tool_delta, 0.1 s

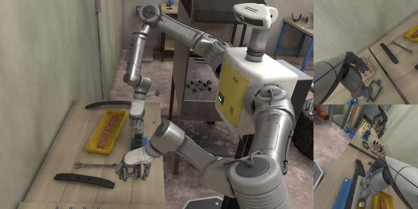R -55 788 1062, 0 100 0, -22 0 -98, 4, tips 17 36 122, 18 65 123, 7 47 79, -11 44 71. L -46 705 659, 0 100 0, 100 0 2, 50, tips 13 -17 134, 26 -84 135, 7 -84 135, -11 -44 72. Base. Camera 939, 3 52 86, 100 -5 0

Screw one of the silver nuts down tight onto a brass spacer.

R501501501500501545496t501512496i502490496m500500497r500500497 L500499501500500500500t499501500i500499500m500499500r500500500 B500500500
